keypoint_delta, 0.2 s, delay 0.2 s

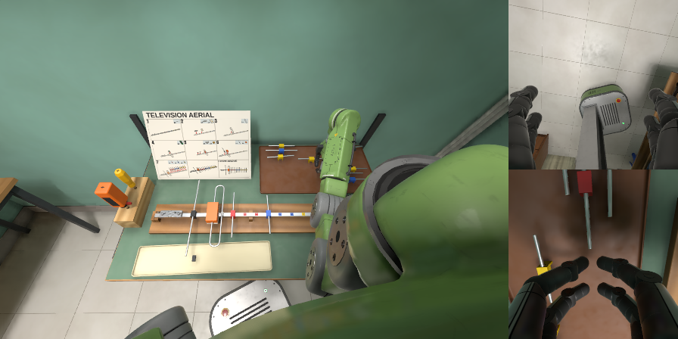R 288 688 493, -1 100 0, -3 0 -100, 8, tips 19 -12 147, 18 12 147, -18 12 147, -18 -13 147. L -485 632 -311, 0 100 0, -15 0 99, 126, tips 18 74 147, 18 -74 147, -18 -74 147, -18 74 147. Base. Head -25 55. Camera 767, 0 82 57, 100 0 0

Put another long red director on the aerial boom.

R565520509502501504505501495t500500500i500500500m500500500r500500500 L501500500 B500500500
